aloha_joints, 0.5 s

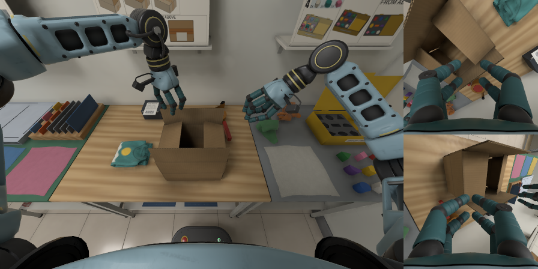R joints 61 54 -42 103 105 -91 -44, 469 -161 320, 0 60 -80, 0 80 60, 3, tips 19 -9 131, 19 10 131, -19 10 131, -19 -10 131. L joints 120 28 -112 84 -58 84 95, 503 103 326, -4 -8 -100, 71 70 -9, 32, tips 19 24 131, 19 -24 131, -19 -24 131, -19 24 131. Torso joints 764. Base. Head 0 52. Camera 130 -1 638, 62 0 -79, 0 -100 0
[2.099, 0.484, -1.954, 1.470, -1.016, 1.473, 1.656, 0.28, 0.019, 0.024, 0.131, 0.019, -0.024, 0.131, -0.019, -0.024, 0.131, -0.019, 0.024, 0.131, 1.070, 0.935, -0.729, 1.798, 1.839, -1.592, -0.764, 0.02, 0.019, -0.009, 0.131, 0.019, 0.010, 0.131, -0.019, 0.010, 0.131, -0.019, -0.010, 0.131, 0.764, 0.000, 0.000, 0.000, 0.001, 0.900]

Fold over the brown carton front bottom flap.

[2.053, 0.330, -1.912, 1.333, -1.089, 1.519, 1.320, 0.28, 0.019, 0.024, 0.131, 0.019, -0.024, 0.131, -0.019, -0.024, 0.131, -0.019, 0.024, 0.131, 1.027, 0.973, -0.691, 1.777, 1.890, -1.574, -0.826, 0.02, 0.019, -0.009, 0.131, 0.019, 0.010, 0.131, -0.019, 0.010, 0.131, -0.019, -0.010, 0.131, 0.764, 0.000, 0.000, 0.000, 0.001, 0.900]
